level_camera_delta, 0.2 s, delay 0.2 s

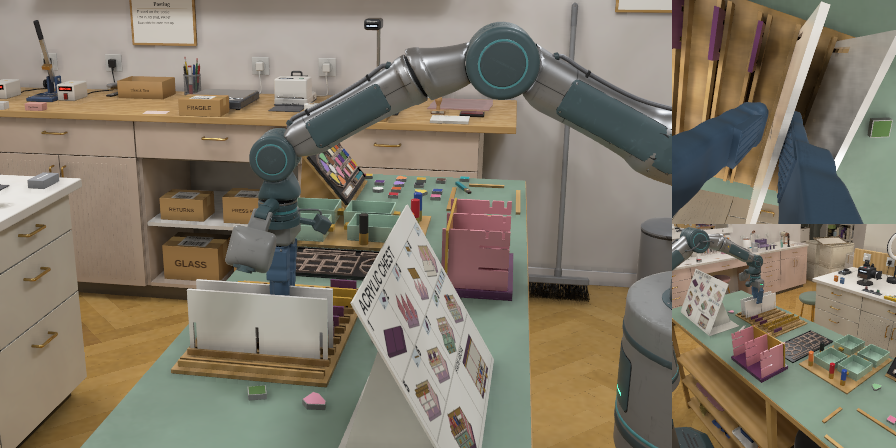R -95 562 1364, 1 100 0, -20 0 -98, 16. Base. Camera 1522, 0 30 95, 100 1 0

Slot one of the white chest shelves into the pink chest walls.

R500500501500500500484 B500500500
